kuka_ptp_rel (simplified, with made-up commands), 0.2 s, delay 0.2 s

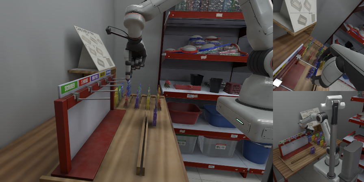R joints 2 21 99 -63 74 90, 636 -151 243, 6 0 -100, 0 -100 0, 42, tips 21 24 177, 21 110 178, 9 64 89, -14 60 80, -31 60 72. Torso joints 588. Base. Camera 518 644 356, 9 -97 -24, -99 -10 4

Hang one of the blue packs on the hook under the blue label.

PTP_REL {A1 -0.14, A2 3.31, A3 -4.59, A4 0.07, A5 1.05, A6 -1.05}
GRIP(26.7)
